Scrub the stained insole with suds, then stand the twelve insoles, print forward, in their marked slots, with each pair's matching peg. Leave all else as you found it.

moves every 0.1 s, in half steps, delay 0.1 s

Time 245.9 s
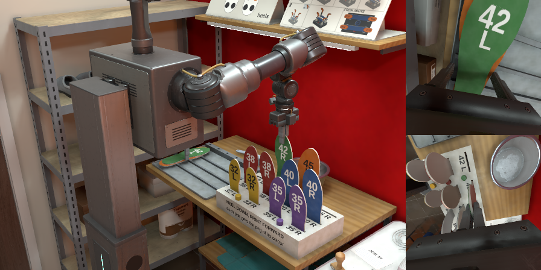C522 R573669647500600500581500559004e578566594 L467732756500600500564500423077e434616731

hold
R501504498
L500500500500500500492
hold
hold
R498504499 L500490500
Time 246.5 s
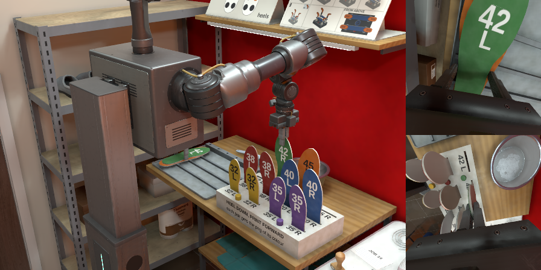C522 R573671647500600500581500559004e578568595 L467732756500600500564500423071e434616731

R497510500 L502478497
R500518500 L507466490501502498500
R500524500 L516456479502506494500
R498522499 L530448463501508488500
R500514500 L541446448502512484500
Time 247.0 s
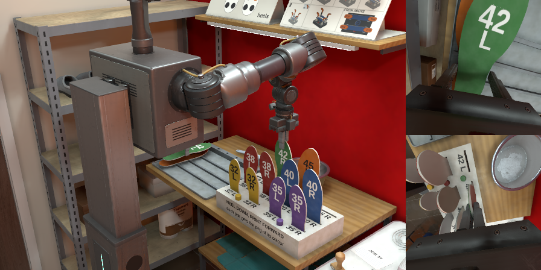C522 R573675647500600500581500559004e578570595 L470724753503600501562499422071e430611733

R500506500 L550448433504516478500e466464512
R500502500500500500522 L556452425504516475500
L559456422502518474500
R501498498 L560456423503518472500
R500490500 L557458428503518472500
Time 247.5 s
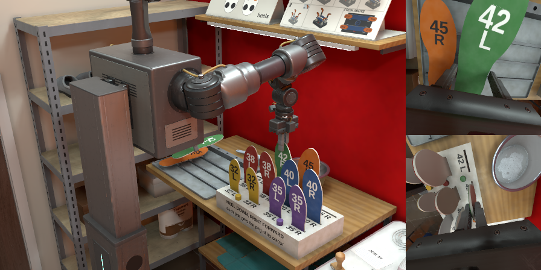C522 R573676647500600500581500559009e578572596 L483712737522598503550491414071e421603736

R500478500 L552462434503518472500
R497460500 L546466442504520471500
R496448502502502501506 L538470449504520471500e478504499
R488442509499508504500 L536472452504522471500
R480444517498512506500 L535474456506522469500
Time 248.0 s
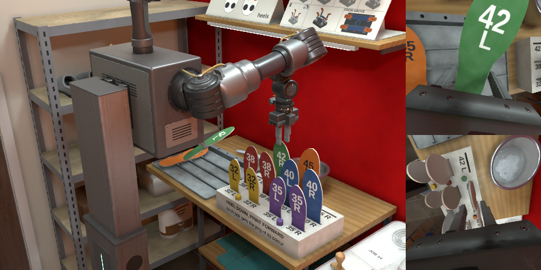C522 R573669647500600500581500559032e578567594 L496703720546589501531485406071e416603736

R468454529497520510500 L534476458506520469500
R460464537498526513500 L533474460504520468500
R453472542496530515500 L533472460504520468500
R451476546497532518500 L532472457506522469500
R450476547497532518500 L532472454506522469500
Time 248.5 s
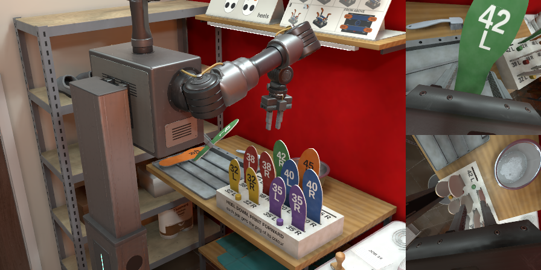C522 R563657656488599499591511539032e574563598 L506695708570571493506484401071e410608735

R451478546498532516500 L534472455504520471500
R450478547498532516500 L532472457504520471500
R451478546497532518500 L530472457506520469500e509522494
R451476546497532518500 L524476461505518474500e509520494
R451476548498532516500 L521480468504516478500e509518494
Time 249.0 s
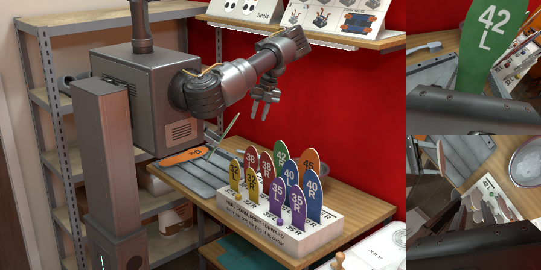C522 R549651669473596502596526510032e569566606 L514688697584551482484491402071e410614733

R450476550498534516500 L515484476502512484500
R451478546498532516500 L509490484500506490500
R457480540498528513500 L506494492499502494500
R465482534499524512500
R474488525498518509500 L500500500
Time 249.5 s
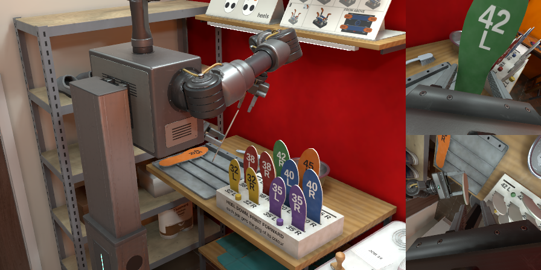C522 R537645681462592509590539482032e564569612 L517684692587542476476494403071e412617732

R485492516500512507500
R494496508
hold
hold
hold
R497504500
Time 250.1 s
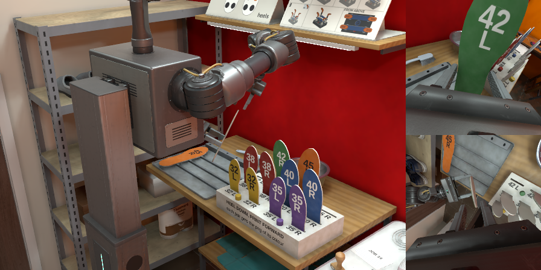C522 R534643684459590511587543476032e563570613 L517685692587542476476494403071e412617732

R494510501
R493518502
R490526503
R488534503
R484538505
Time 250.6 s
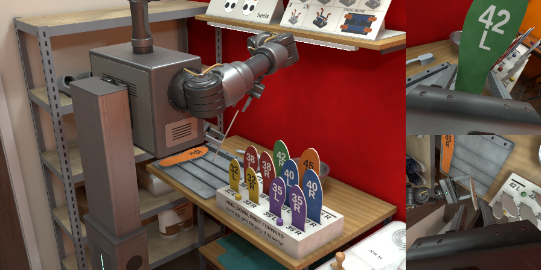C522 R533647684459591511587542476032e563573614 L517685692587542476476494403071e412617732

R486536505
R489530504
R493522502
R494514501
hold
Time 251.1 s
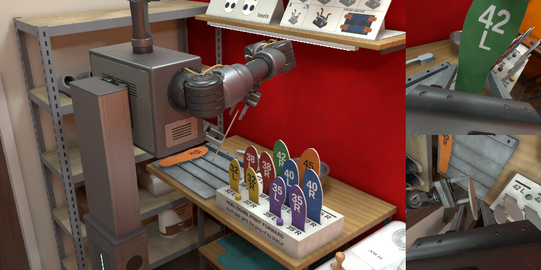C522 R530655686459591511587543476032e561579616 L517685692587542476476494403071e412617732

hold
R500500500500500500468
hold
hold
hold
hold
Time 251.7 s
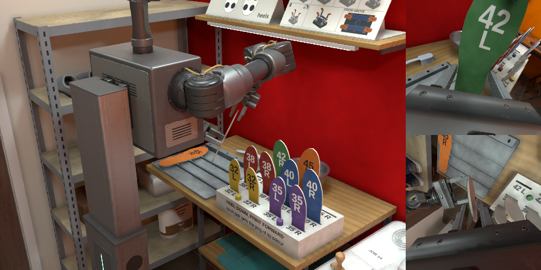C522 R529656686459591511587542476018e561579616 L517685692587542476476494403071e412617732

hold
L498500499500500500518
hold
hold
hold
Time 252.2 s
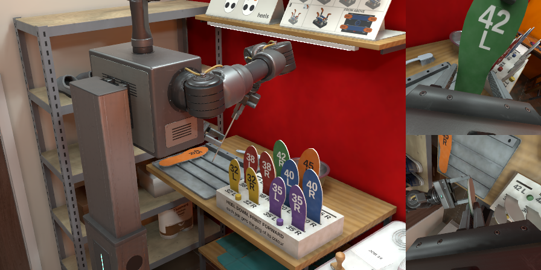C522 R529656686459590511587543476004e561579616 L517685692587542476476494403072e412617732

hold
hold
L500498500
L492496504
L481494508500500503500
R502498497500496497500 L469494514500496507500
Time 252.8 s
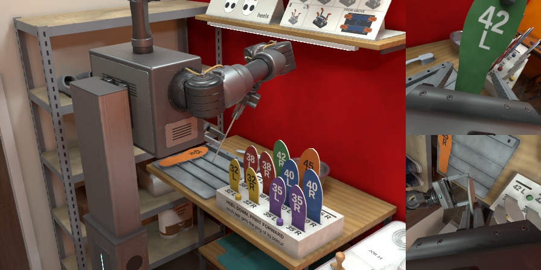C522 R529656686459591511587542476004e561579616 L516684692587542476476494403089e411617732

R508496493501492496500 L462498524499492512500
R516496489503486492500 L459508534498488519500
R524496485503478490500 L462516541496486525500
R530494480501472486500 L465524544497484530500
R534494478502468484500 L467528548498482533500
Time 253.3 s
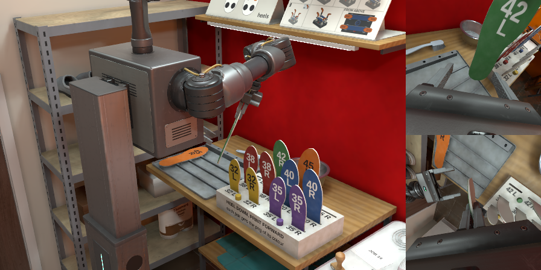C522 R532656684463592509591538486004e561576616 L507685699583554482485490402089e403611733

R535494476503468482500 L468530546496480532500e508470509
R536494475503466482500 L467530548496480532500
R538492476503466482500 L468530546498480533500
R537492478502466484500 L466528545496480535500
R537494478502466484500 L465528546496480535500
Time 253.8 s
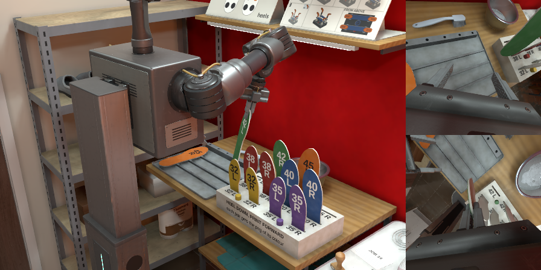C522 R542654677478597501596522518004e560568615 L497694713564577494509485401089e404604735

R534494478503466482500 L465528546498482533500
R534492478503468482500 L464532548498482533500
R537492478502468484500e500464487 L459534554496480535500
R534496478504470485500 L453538562496480535500
R530500480502472487500 L447540570498480533500
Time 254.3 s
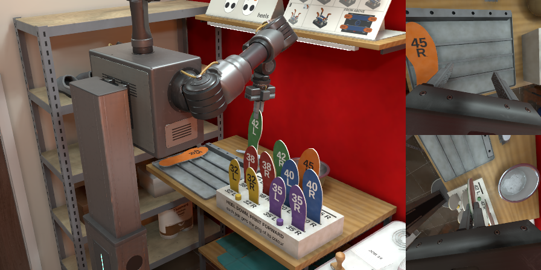C522 R551652672491600499589508544004e559560613 L488702725541591500528487405089e411600736

R526506482503478490500 L443544577496480532500e537500500
R522514484500486493500 L441546578496482532500
R515520486 L445548576497482530500
R511522488 L449552569498484529500e543538492
R506516492500498500500 L459548554499488522500e537542490
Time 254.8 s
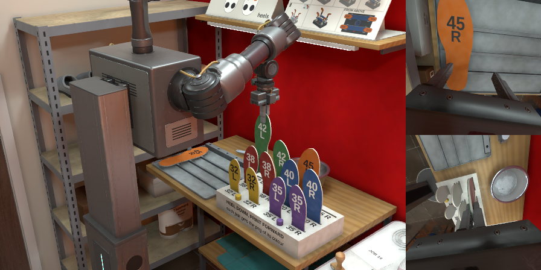C522 R558656667500600500581500559004e561558610 L472715747510599501549496413089e421601736

R504510495 L470544537500490517500e534538488
R500504497 L484534521
L494524508
L499512502
hold
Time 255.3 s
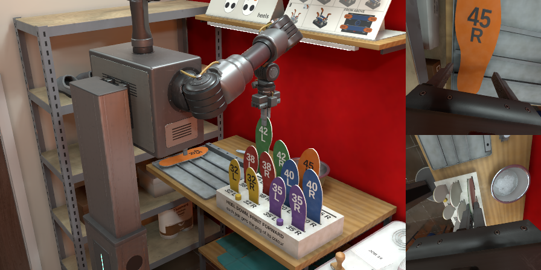C522 R558658666500600500580500560004e563559610 L467724754500600500554500416089e428610734

hold
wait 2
R501502498 L500502500499500502500
R503506500 L500506500
R504510501 L500508500
R503510502 L498510499
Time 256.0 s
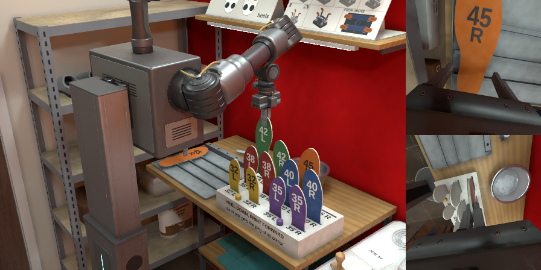C522 R558658666500600500580500560004e563560610 L467725754500600500554500416089e429611733

R502510501 L498510499
R500510500 L500510500
R498510499 L501510498
R500510500 L500510497
R501512498 L501510498500498500500
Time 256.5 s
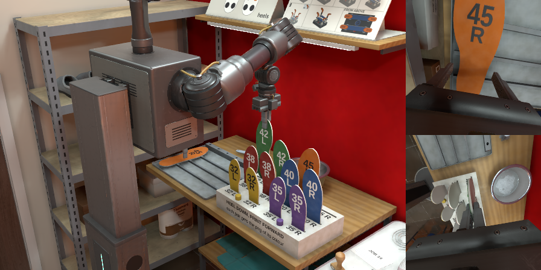C522 R559661666500600500580500560004e563562611 L466728754500600500554500416089e430613732

R500512500 L500510500
R500510500 L500510500
R500510500 L498510499
R500510500 L498510499
R500510500 L500510500
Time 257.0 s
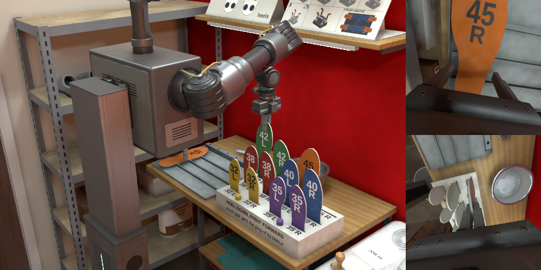C522 R559664667500600500580500560004e563564611 L467730754500600500554500416089e431615732

R500510500501500498500 L500508500
R498512499 L501508498
R500510500 L500508500
R501510498
R501510498 L500500500500500500481
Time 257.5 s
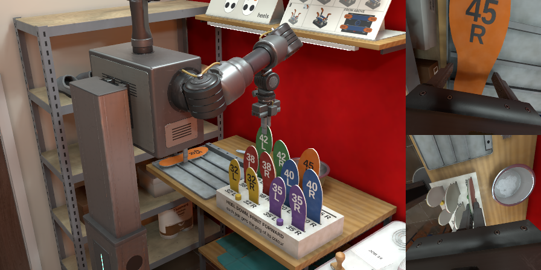C522 R559667666500600500580500560004e563566612 L466733754500600500554500416089e432617731

R500512500
R500512500
R500510500
R500508500
hold
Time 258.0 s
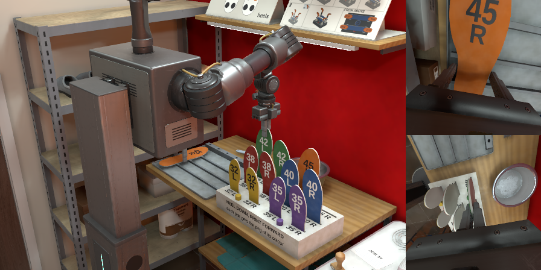C522 R559670666500600500580500560004e563568612 L466733754500600500554500416077e432617731

L500500500500500500492
hold
hold
R500504500 L500490497
R500512500500500500500 L501478496
R500520500 L509464492501502496500
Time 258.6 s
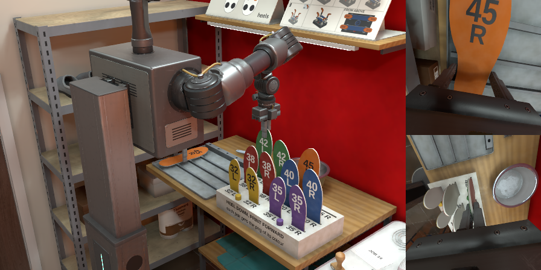C522 R559671666500600500580500560004e563569612 L466733754500600500554500416077e432616731

R500526500 L517454480500506493500
R501522498 L528446463501508488500
R501514498 L538444449502512484500
R501506498 L549446434503514480500
R500504500500500500522 L556448425504516475500
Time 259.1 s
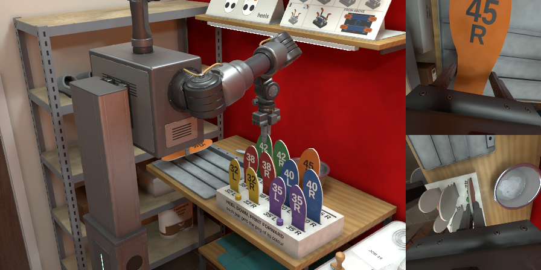C522 R559676666500600500580500560004e563573613 L472720747508600501549497413077e424607735

L561450421505518474500e478476506
R500498500 L559452422504518475500
R500488500 L555454426502518474500
R501478498 L549458434503518472500
R498462499 L544464445504520471500
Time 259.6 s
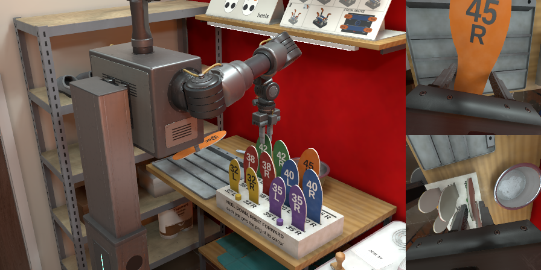C522 R559676667500600500580500560026e563573613 L486709728528596502535492407077e418602736

R496448502500502503506 L537468450504522471500
R492440507499508504500 L536470455506520469500
R488440509498514506500 L535470456506520469500
R482448514497520510500 L534472458504522468500
R476458519498526513500 L533472460504522468500
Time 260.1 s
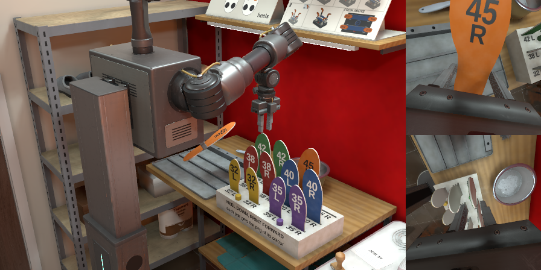C522 R558664667498600500582502557032e563564612 L497699715552585499515490402077e411605735

R470466523496530515500 L532470457506520469500
R469470524496532515500 L531470458506520469500e488514496
R469472524497534518500 L531470456504522471500
R471472526497534518500 L532470457504522468500
R471472526498532516500 L531470456504520468500
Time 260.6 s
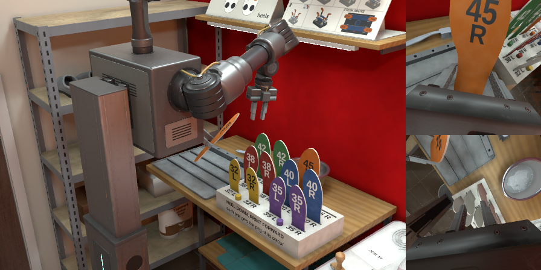C522 R550653674484599500594516530032e561564613 L506691702574566489491494401077e407610734

R468470526498532516500 L530470457506520469500
R468470526497532518500 L526472462505518474500
R471470526497532518500 L521478468504514478500
R472470527498534516500 L515484476502510484500
R474472525496532515500 L509490484500508490500
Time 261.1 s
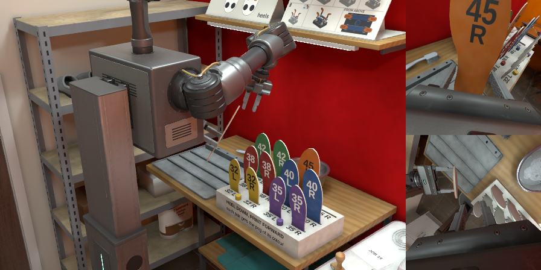C522 R542645681469595504595531501032e559565615 L514684692586547478474503404077e408616732

R476474522496528515500 L504494491
R477478520498524513500
R484484515498518509500 L500498500501500498500
R491488508499512504500
R495494504
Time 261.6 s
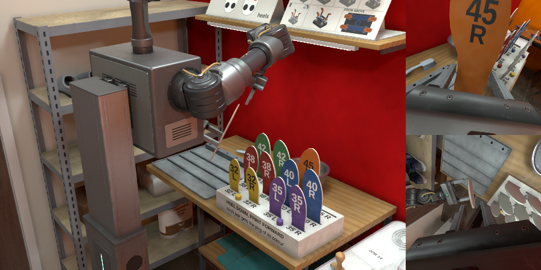C522 R536639686460591510589541478032e558567616 L515682690587543475471505405077e408617732

hold
hold
hold
R497508500
R494516501
R488528503
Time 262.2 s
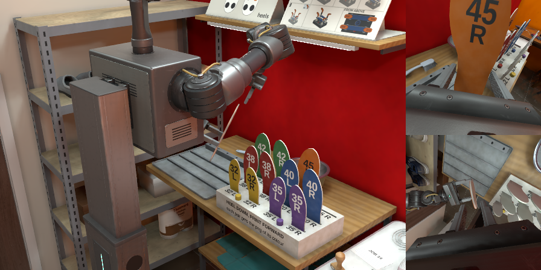C522 R535639687460591511587542475032e559567616 L515682690587542476471505405077e408617732

R482536504
R479542504
R480542503
R485532504
R490520503502500501500
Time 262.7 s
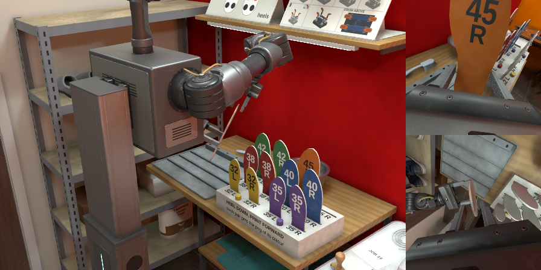C522 R531648688460591511587542475032e558573618 L515682690587542476471505405077e408617732

R497508500
hold
hold
hold
R500500500500500500468
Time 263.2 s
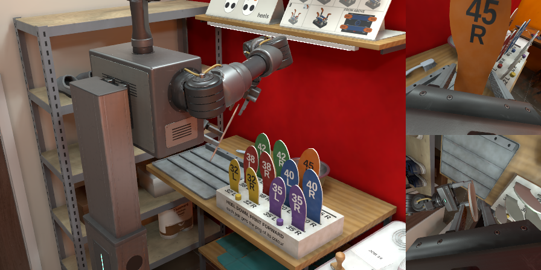C522 R530651688459591512587542476032e558576618 L515682690587542476471505405077e408617732

hold
hold
hold
hold
hold
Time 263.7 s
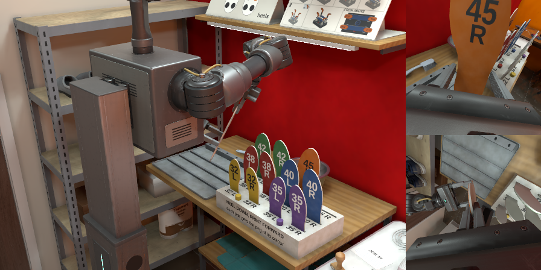C522 R530651688459591512587543476004e558576618 L515682690587542476471505405077e408617732

L500500500500500500518
hold
hold
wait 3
L494498501
L486494502499500502500
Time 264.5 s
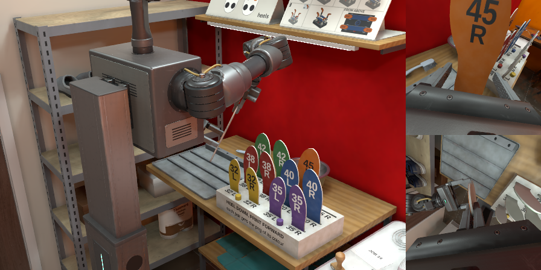C522 R530651688459591512587542476004e558576618 L515682690587542476471505405095e408617732

R500498497501498498500 L478490506499496504500
R502498494502496497500 L473488512498494509500
R508498489505490496500 L472490517496490515500
R514496481509484494500 L477494518496484519500
R522494474513478490500 L482500517496482525500
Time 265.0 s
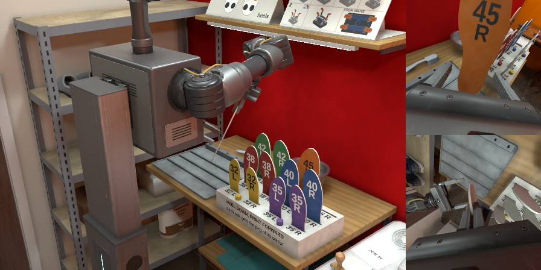C522 R530651687460591512589541480004e560575617 L509680693585547479475502403095e403613732

R524494468516474489500 L490502517494480528500
R526494465517472488500 L491504518494478531500e525462514
R526494465517472488500 L490504517494478531500
R525492466517470488500 L490504517494478531500
R525492466517470488500 L490506517494478531500
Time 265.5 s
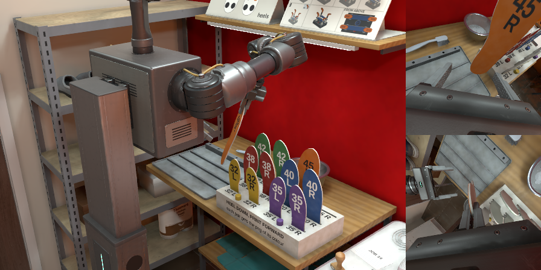C522 R536650679467593516594532506004e569571607 L506680697574567491494493400095e406605735

R525494466517470488500 L490504517494478531500
R525494466517472488500 L490504517494478531500
R526492465518470486500 L490504517493480530500
R526492465518470486500 L489504514495482526500
R526494465515472486500 L490502510497486520500
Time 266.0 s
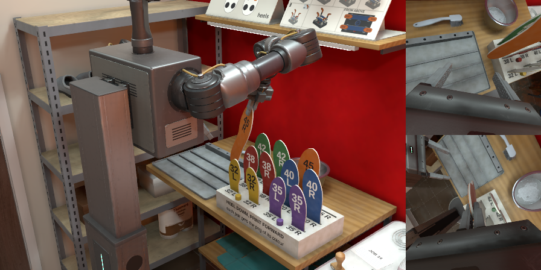C522 R543648671473593523592517536004e577567596 L503682702555584499516488402095e418596737

R529494462512474487500 L494500505498490516500
R532494454508478489500 L498500503498494509500
R539496444506482489500e523478442
R550498433500488490500 L500500500
R559498422494494491500
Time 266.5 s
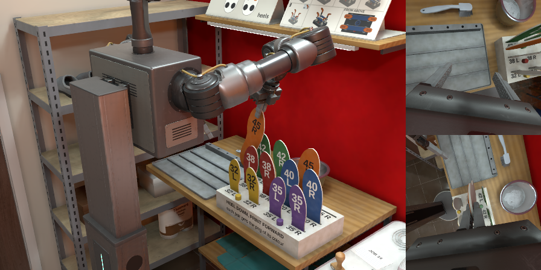C522 R552647659478594528582502557004e584562583 L502682704545589502526489404095e425592737

R562500414490498493500
R564502411489498492500
R565502409487500490500
R564502411486500492500
R565500413488500493500
